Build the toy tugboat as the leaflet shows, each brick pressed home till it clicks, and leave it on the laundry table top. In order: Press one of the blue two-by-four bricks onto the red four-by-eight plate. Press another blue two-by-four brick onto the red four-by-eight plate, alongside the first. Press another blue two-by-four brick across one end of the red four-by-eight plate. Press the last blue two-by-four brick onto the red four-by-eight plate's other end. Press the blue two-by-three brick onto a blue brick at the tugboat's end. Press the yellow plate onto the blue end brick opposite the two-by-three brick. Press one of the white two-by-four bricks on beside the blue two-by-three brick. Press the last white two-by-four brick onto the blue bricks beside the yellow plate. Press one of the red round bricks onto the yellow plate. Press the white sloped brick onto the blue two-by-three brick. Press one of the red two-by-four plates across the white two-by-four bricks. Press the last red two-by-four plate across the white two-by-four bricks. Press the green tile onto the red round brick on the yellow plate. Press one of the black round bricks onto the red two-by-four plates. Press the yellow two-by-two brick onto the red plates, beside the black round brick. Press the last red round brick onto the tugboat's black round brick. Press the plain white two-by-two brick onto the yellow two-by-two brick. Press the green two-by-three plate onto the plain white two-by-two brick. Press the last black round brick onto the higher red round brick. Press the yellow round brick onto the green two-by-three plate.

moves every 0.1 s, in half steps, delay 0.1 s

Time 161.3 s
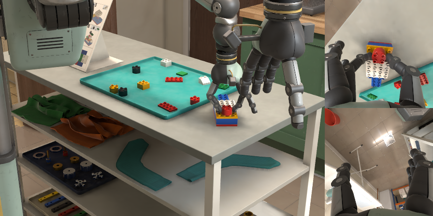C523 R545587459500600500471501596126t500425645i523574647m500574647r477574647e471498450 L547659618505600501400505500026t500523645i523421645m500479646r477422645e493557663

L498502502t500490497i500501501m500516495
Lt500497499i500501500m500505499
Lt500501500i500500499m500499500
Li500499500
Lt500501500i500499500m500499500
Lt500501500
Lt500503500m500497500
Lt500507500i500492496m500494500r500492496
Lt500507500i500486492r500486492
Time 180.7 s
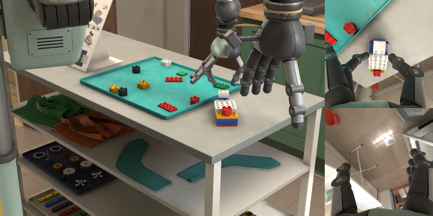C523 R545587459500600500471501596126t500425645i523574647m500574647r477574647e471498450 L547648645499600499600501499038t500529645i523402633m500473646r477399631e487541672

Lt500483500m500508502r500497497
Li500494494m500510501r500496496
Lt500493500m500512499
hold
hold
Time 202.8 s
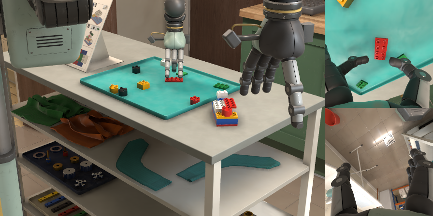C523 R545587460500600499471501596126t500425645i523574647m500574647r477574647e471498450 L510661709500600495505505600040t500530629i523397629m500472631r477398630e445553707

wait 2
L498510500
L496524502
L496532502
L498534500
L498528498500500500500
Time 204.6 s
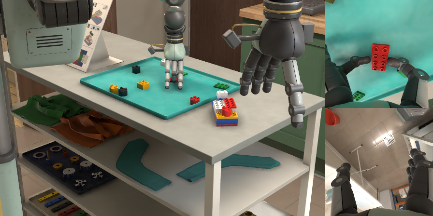C523 R545587460500600499471501596126t500425645i523574647m500574647r477574647e471498450 L509672710500600495505505600029t500525629i523397629m500478631r477399631e448559706

Lt500498501
Lt500497500
Lt500501500
Lt500499499i500503503m500504498r500501500
Li500506505m500506498r500504503
Lt500497499i500506505m500506498r500505504
Li500506505r500504503
Li500506505r500502501
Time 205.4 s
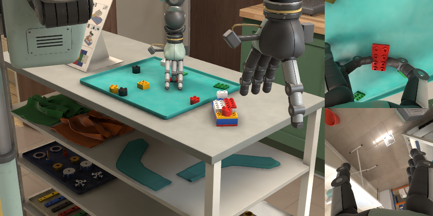C523 R545587460500600500471501596126t500425645i523574647m500574647r477574647e471498450 L509672710500600495505505600026t500524628i523403634m500481630r477406637e448559706

Li500507505r500501501
hold
L498496500
L498488500i500504503r500501500
L498480500t500496499i500505503m500505498
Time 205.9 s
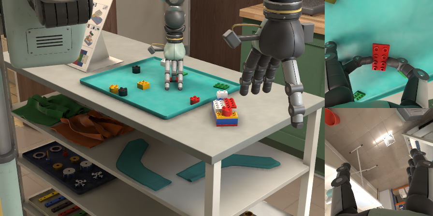C523 R545587460500600499471501596126t500425645i523574647m500574647r477574647e471498450 L509671710499600494505506600025t500524628i523410639m500481630r477408638e447558706

L498472500i500503502
L501460488500496500500i500500499r500504503
L511446469500492500500i500501500m500505499r500506504
L522446447502480500500t500497499r500504503e512474497
L531456426502460500500i500503501m500504499r500499499
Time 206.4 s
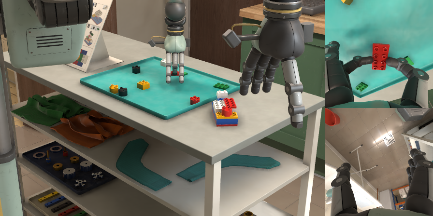C523 R545586460500600499471501596126t500425645i523574647m500574647r477574647e471498450 L511661705500600495500505600025t500524629i523414641m500481631r477413641e446553707

L536466412502448502500t500498499i500501500
L538474404502442502500i500497498m500503499r500496497
L538480406502440500500t500499500i500494497m500502499
L538482404502440500500i500492496r500496497e555500471
L536482406500440502500i500493496r500495497
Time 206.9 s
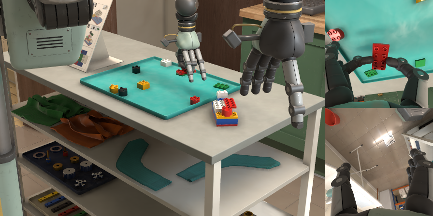C523 R545587460500600499471501596126t500425645i523574647m500574647r477574647e471498450 L521653681502600497451503587025t500524629i523411639m500481631r477410639e457553702

L538480406500440502500i500495496r500495496
L538482404502440502500i500496497m500501500r500496497e568490453
L538482406502440500500i500496497r500496496e569474443
L538480408500440500500i500496497r500494495e565476441
L538480406500440502500e565478435
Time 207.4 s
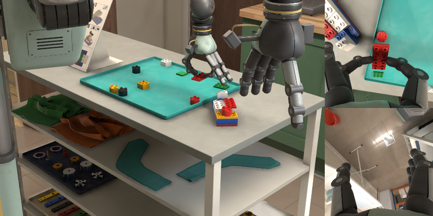C523 R545587460500600499471501596126t500425645i523574647m500574647r477574647e471498450 L532649655501600499413502549025t500524629i523403634m500481631r477406636e474549689

L536486406500440502500r500494495e565486427
L536496408502442502500i500499499e560492423
L532514422500454500500i500499499e551502430
L520540449500472500500e536522448
L509546476500486498500i500499499r500497497
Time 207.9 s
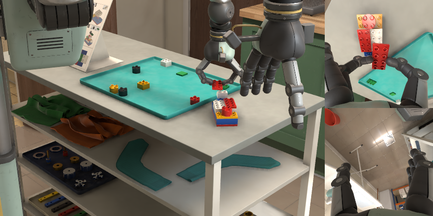C523 R545587459500600500471500596126t500425645i523574647m500574647r477574647e471498450 L542649631500600500400500502025t500524629i523401632m500481631r477402633e488549671

L500538494
L498522500
hold
L498500500500500500500
hold
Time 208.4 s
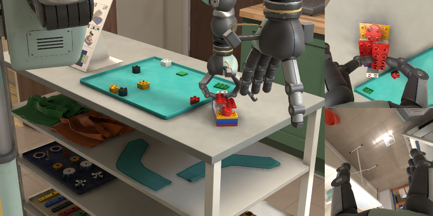C523 R545586460500600499471501596126t500425645i523574647m500574647r477574647e471498450 L543656630500600500400500498025t500524629i523400631m500481631r477403634e490553669

Lm500501499
L496498502
hold
hold
hold
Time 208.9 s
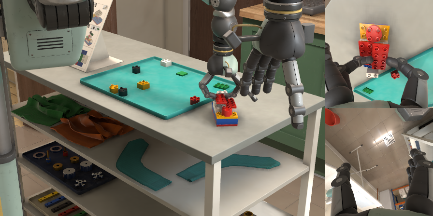C523 R545587460500600500471501596126t500425645i523574647m500574647r477574647e471498450 L543656629500600500400500498025t500524629i523400631m500481631r477403634e490553669

hold
hold
L498498502
hold
L496498504
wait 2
L498498500
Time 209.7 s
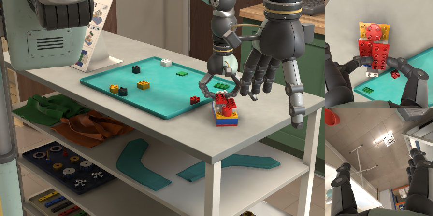C523 R545587459500600500471501596126t500425645i523574647m500574647r477574647e471498450 L543656630500600500400500498025t500524629i523400631m500481631r477403634e489552669

hold
L496498502500500492500
L494500502499500486500
L492498502499500486500
L494498502499500486500
L496498502499498488500
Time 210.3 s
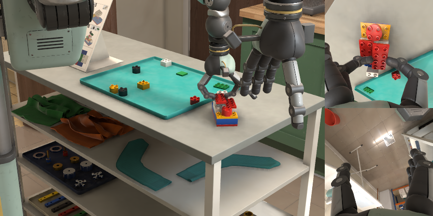C523 R545587460500600500471501596126t500425645i523574647m500574647r477574647e471498450 L543656630509600500400509498025t500524629i523400631m500481631r477403634e486552675

L496500500500500492500
L496504500500500496500
L496510502500500498500
L498512502
L498512502
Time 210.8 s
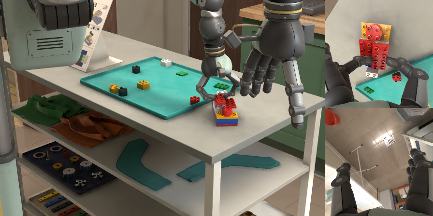C523 R545587459500600500471500596126t500425645i523574647m500574647r477574647e471498450 L542658630514599500401514497025t500524629i523400631m500481631r477403634e485554676

L496508500
L496504500
hold
Lr500496497
L498500502i500501501m500502499
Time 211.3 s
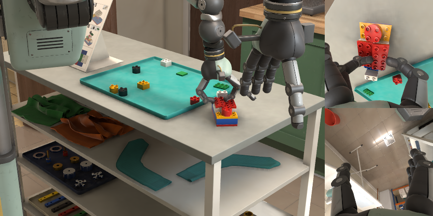C523 R545587459500600500471501596126t500425645i523574647m500574647r477574647e471498450 L542659630514599500401514497025t500524629i523400631m500481631r477403634e485555676

Li500502502r500497498
Li500503502r500499499
Lt500499499i500503502m500503499
Li500503502r500501501
L498500502i500502502r500503502
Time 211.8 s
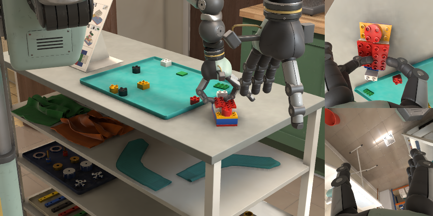C523 R545587459500600500471501596126t500425645i523574647m500574647r477574647e471498450 L543659630514599500401514497025t500524629i523404634m500481631r477401632e485555676

Li500502502
Li500502502
Lt500498500i500502502r500503502
Lr500503503
Lt500499500i500501500m500502500r500501501
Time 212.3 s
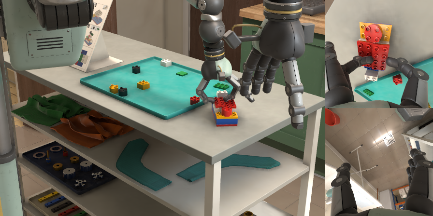C523 R545587459500600500471501596126t500425645i523574647m500574647r477574647e471498450 L543660630514599500401514497025t500524629i523406636m500481631r477405636e485555676

Lt500500499i500500499m500501500r500499499
Lt500501500m500499500
Li500499499r500501500
Lt500502500i500499499m500498500r500501500
Lt500503500i500499499m500498500r500495496
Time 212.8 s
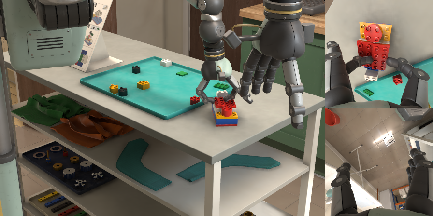C523 R545587459500600500471501596126t500425645i523574647m500574647r477574647e471498450 L543660630514599500401514497026t500525628i523411640m500480631r477411640e485555676

Lt500506500i500497498m500493500r500492494
Lt500506501i500487491m500489500r500490492
Lt500504501i500488491m500489500r500491493
Li500492494m500491500
Li500496497m500497500
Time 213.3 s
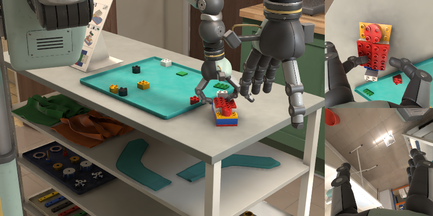C523 R545587459500600500471501596126t500425645i523574647m500574647r477574647e471498450 L543660630514599500401514497044t500530629i523404635m500469630r477405636e485555676

Li500496497m500502500
L496492500i500496496r500496497
L496480500i500496496
L498470502500500504500r500496497e506476494
L498468500501500512500m500501500r500496496
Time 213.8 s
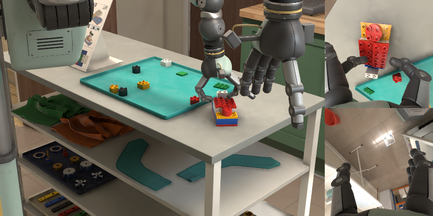C523 R545587460500600500471501596126t500425645i523574647m500574647r477574647e471498450 L542656630513599500401513497042t500531629i523402633m500471630r477401632e485552676

L500470498501500516500i500493494
L498478498499500518500r500496496
L498482500499512514500i500496496r500498498
L496490502500534508500i500499499
L496496502500562502500
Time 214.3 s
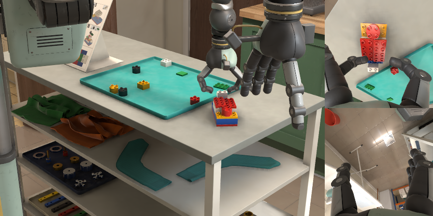C523 R545587459500600500471501596126t500425645i523574647m500574647r477574647e471497450 L542651630500600500400500509042t500531629i523399631m500471630r477402633e489548671

L496498502500584500500i500497497e505476486
L498498500500598500500i500497497r500495496
L498498500500600500500
L498498500498602500500r500496496
L496500502498602500500r500497497e505474484
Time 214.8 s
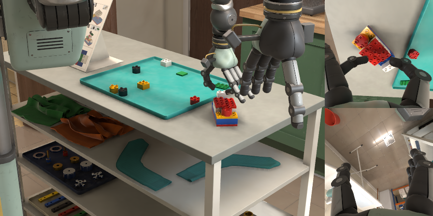C523 R545587459500600500471501596126t500425645i523574647m500574647r477574647e471498450 L542651629500600500444500583042t500531629i523399631m500471630r477400631e490542668

L498498502500590500500r500497497
L498498502500572500500e504496492
L496500502500548500500
L496500502500522500500
Lr500496496
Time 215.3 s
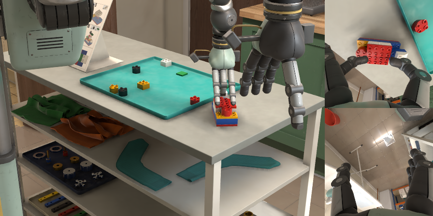C523 R545587459500600500471501596126t500425645i523574647m500574647r477574647e471498450 L542651630500600500498500600042t500531629i523399631m500471630r477400631e490539666

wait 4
L496498500
hold
hold
hold
Lt500491505i500496496m500507504r500495495
Lt500485505
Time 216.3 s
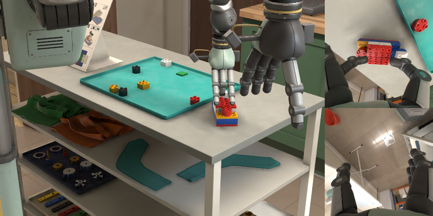C523 R545587459500600500471501596126t500425645i523574647m500574647r477574647e471498450 L542651629500600500498500600041t500531629i523399631m500471631r477400631e490539666

Lt500486505m500507503
Lt500483502m500507503
Lt500482500m500508503
Lm500508503
Lt500491500m500508502
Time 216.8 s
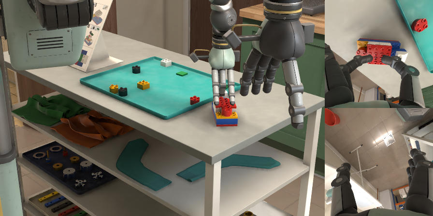C523 R545587459500600500471501596126t500425645i523574647m500574647r477574647e471498450 L542651629500600500498500600009t500509635i523399630m500482637r477399630e490539666

Lt500497501m500508502
Lt500499502m500508502
Lt500501502m500508501
Lt500501503m500507502
Lt500501503m500504502
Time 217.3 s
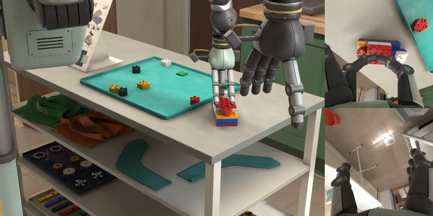C523 R545587459500600500471501596126t500425645i523574647m500574647r477574647e471498450 L542651629500600500498500600000t500505638i523398630m500491641r477399630e490539666

Lt500502503m500502503
L498500500t500503504m500499503
L498504500t500504504
L498506502
L498504502
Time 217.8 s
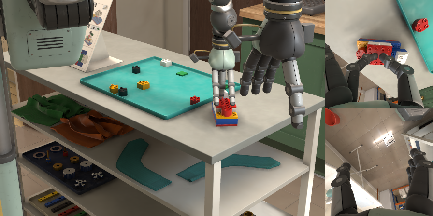C523 R545587459500600500471501596126t500425645i523574647m500574647r477574647e471498450 L542652629500600500498500600002t500511645i523398630m500491646r477399630e490540666

L498504500
L498504500
L498506502
L498510502
L498518500
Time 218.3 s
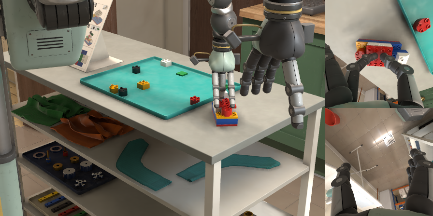C523 R545587459500600500471501596126t500425645i523574647m500574647r477574647e471498450 L542654630500600500498500600003t500511645i523398630m500491646r477399630e491541665

L498524500m500500501
L498532502t500499498m500498502
L496536504t500497497m500497503
L496534506t500495497m500498504
L498528506t500492497m500499503
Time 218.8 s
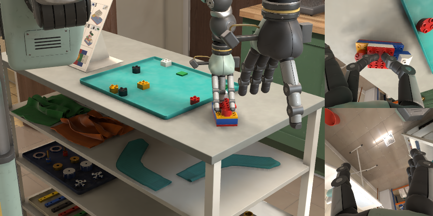C523 R544586459501600500471500596126t500425645i523574647m500574647r477574647e472498450 L542656629501600500497500600003t500515645i523398630m500494643r477399630e491543665

L496512510t500489497m500499503
L497494512t500486497m500500503
L496480508498500500500t500498501m500494504
L496468500t500502502m500492504
L494468500t500504501m500497501
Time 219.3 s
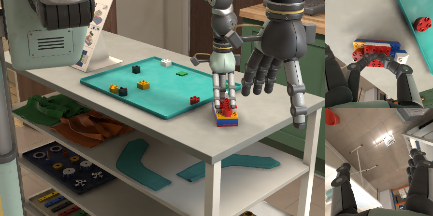C523 R546587460500600499471501596126t500425645i523574647m500574647r477574647e471498450 L543653630500600499497501600001t500509645i523398630m500490647r477399630e490541667

L494474500m500500499
L498486500m500502499
hold
hold
hold
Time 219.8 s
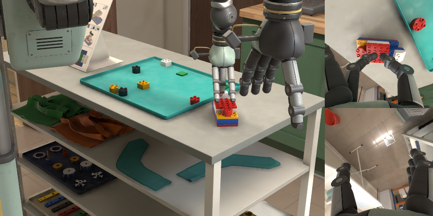C523 R545587459500600500471501596126t500425645i523574647m500574647r477574647e471498450 L543649630500600500497500600004t500511645i523398630m500490647r477399630e489539667

L493494514t500514501i500499499m500483501r500499499
L487490531500498500500t500529494m500471493
L481494557500492500500t500523488m500478488
L476500581500486500500t500512484m500491484
L474506595498482500500t500501487m500501489e459514562
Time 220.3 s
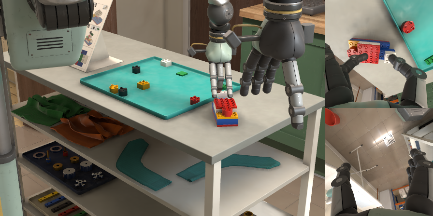C523 R545587459500600500471500596126t500425645i523574647m500574647r477574647e471498450 L539649641500600500492500600047t500533636i523399631m500468636r477400631e484539675

L473508599498478500500t500498497i500499499m500500501e455524564
L471510599498474500500t500495501i500501501m500511499r500501500e453516558
L473510597500474498500t500508505i500498498m500501498r500498498
L473510599500474498500t500506500
L473508597498474500500t500501497m500496498
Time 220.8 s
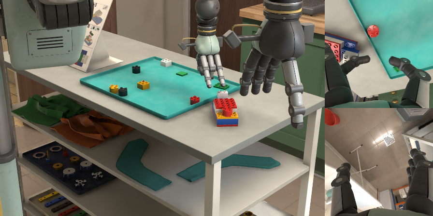C523 R545587459500600500471500596126t500425645i523574647m500574647r477574647e471498450 L533651668501600498469502595043t500534633i523400631m500473631r477402633e471542691

L471510599498474500500i500497497r500497498e452526542
L471510599500474500500
L471510599500474500500r500496497
L473508597500474498500
L473510597500474498500
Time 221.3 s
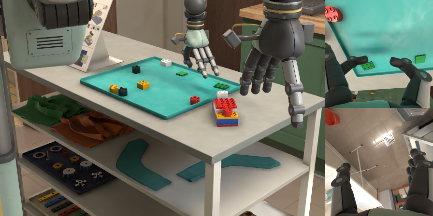C523 R545587460500600500471501596126t500425645i523574647m500574647r477574647e471498450 L525654695502600497447504585043t500532629i523400631m500471630r477398630e458547701

L472510595498476498500e469526519
L471510597498474498500
L472512595500476500500
L478512583500482500500
L483514565500490498500
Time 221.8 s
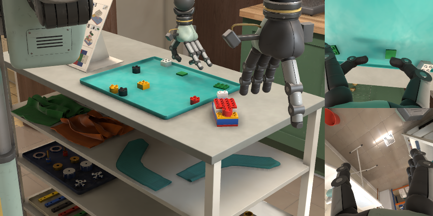C523 R545586460500600499471501596126t500425645i523574647m500574647r477574647e471498450 L518658721503600496430505571043t500531629i523400631m500471630r477399630e452553704

L488516541502496498500
L491518518
L496510506
hold
hold
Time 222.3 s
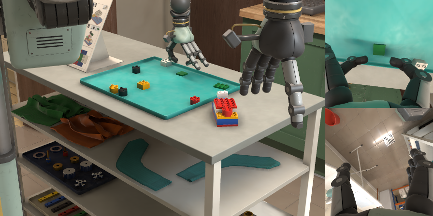C523 R545587460500600499471501596126t500425645i523574647m500574647r477574647e471498450 L517661727504600496429505570043t500531629i523400631m500471630r477399630e452555704

hold
hold
hold
L498498498
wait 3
L498510498500498500500
L500524498
L500534498
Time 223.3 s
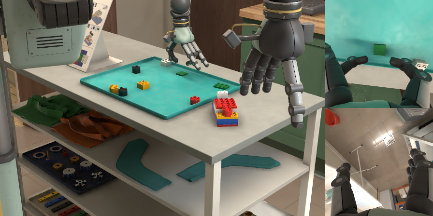C523 R545586460500600499471501596126t500425645i523574647m500574647r477574647e471498450 L517663727504600497428505569043t500531629i523400631m500471630r477399630e453557704

L498536500
L498528500500500500500
L498518498
L498512498
L496510498
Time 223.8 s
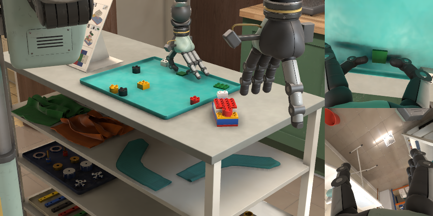C523 R545587460500600499471501596126t500425645i523574647m500574647r477574647e471498450 L517670727503600496428505569043t500531629i523400631m500471630r477399630e455561702

L498506500
hold
hold
hold
Lt500496500i500498498m500503500
Lt500494500m500505500
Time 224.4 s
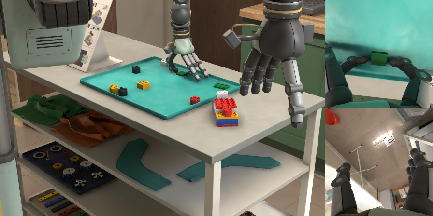C523 R545587460500600500471501596126t500425645i523574647m500574647r477574647e471498450 L517672727503600497428505569042t500531628i523400631m500471630r477399630e455562702

hold
L498500498m500505500
Li500497497m500505500
Lt500498501
Lt500498501m500503500
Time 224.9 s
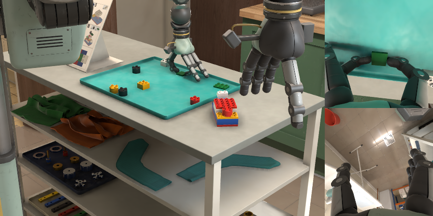C523 R545587460500600499471501596126t500425645i523574647m500574647r477574647e471498450 L517672727503600497428505569029t500525628i523401632m500479630r477399630e455562702

Lt500497500
Lt500501500r500499499
Lt500499499i500498499m500504498r500501501
Li500502502m500505498r500504504
Lt500497499i500505504m500506498r500506505
Li500506505r500506505
Li500505504r500505504
